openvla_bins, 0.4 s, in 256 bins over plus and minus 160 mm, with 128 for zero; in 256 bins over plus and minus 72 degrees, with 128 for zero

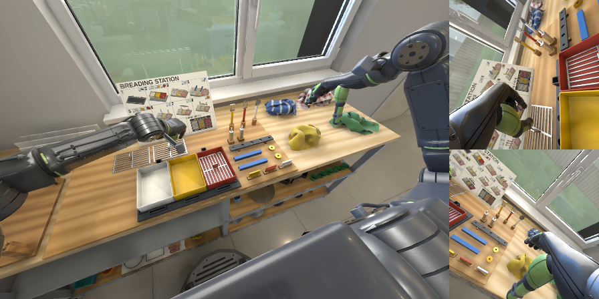R 311 -126 480, 0 66 75, -35 -70 62, 96, tips 15 -12 123, 21 106 124, 4 106 125, -13 107 122, -28 104 102. L -198 -41 628, -26 42 87, -51 70 -49, 12, tips 15 -28 124, 15 -66 126, 7 -44 74, -10 -41 66, -21 -39 59. Base. Camera 1370, 0 -66 -75

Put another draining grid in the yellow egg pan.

128 128 128 128 128 128 255 128 128 128 128 128 128 128 128 128 128 128 128 128 128 128 89 122 151 126 149 152 30 128 128 128 128 128 128 128 128 128 128 128 128 128 128 128 128 128 128
